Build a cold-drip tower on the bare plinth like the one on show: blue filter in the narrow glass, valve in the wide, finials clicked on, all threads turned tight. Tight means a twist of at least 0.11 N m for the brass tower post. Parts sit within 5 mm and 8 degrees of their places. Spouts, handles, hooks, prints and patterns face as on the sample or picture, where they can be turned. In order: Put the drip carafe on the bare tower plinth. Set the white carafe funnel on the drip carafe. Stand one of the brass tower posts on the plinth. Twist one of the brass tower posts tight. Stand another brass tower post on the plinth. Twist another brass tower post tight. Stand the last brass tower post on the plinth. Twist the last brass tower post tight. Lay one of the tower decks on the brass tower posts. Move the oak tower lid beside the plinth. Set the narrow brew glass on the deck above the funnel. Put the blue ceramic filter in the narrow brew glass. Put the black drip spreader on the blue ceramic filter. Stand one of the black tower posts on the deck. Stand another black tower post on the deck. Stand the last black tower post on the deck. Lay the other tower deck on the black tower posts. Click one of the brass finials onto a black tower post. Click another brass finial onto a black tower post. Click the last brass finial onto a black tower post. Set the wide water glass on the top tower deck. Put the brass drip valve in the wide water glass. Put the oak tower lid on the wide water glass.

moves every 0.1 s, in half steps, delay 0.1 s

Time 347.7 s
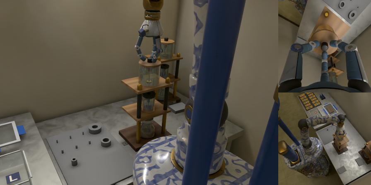C525 R512569478500600499443500582033t500475646i521512646m479512646e541495403

R500448500
R500456500
R501470498
R500486500
R500496500
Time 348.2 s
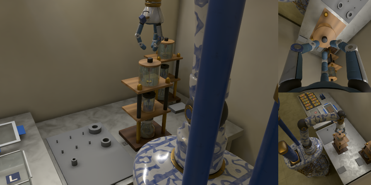C525 R512558478500600499443500582033t500475646i522513646m479512646e541495402

hold
hold
hold
hold
hold
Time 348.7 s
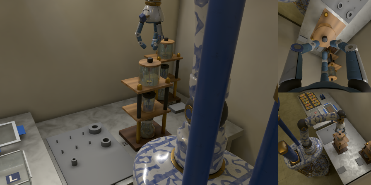C525 R512558478500600499443500582033t500475646i522513646m479512646e541495402

hold
hold
hold
hold
hold
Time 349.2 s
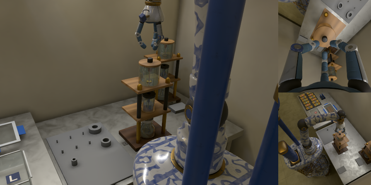C525 R512558478500600499443500582033t500475646i522513646m479512646e541495402

done
